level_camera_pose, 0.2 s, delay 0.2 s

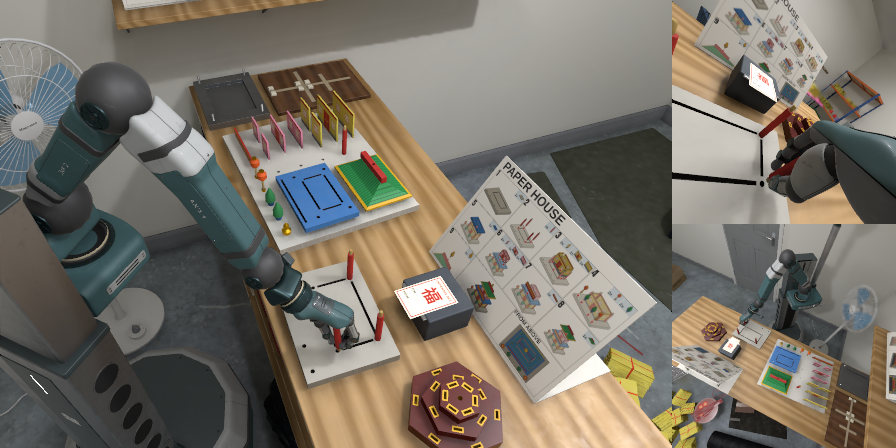R 13 864 517, 11 99 -9, 97 -13 -22, 7, tips 15 36 124, 24 56 125, 6 58 125. Base. Camera 928, 1 72 70, 100 -1 0
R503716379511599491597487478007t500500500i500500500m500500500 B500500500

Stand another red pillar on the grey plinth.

R503718379503600498596496472000t501504499i500499500m500497498
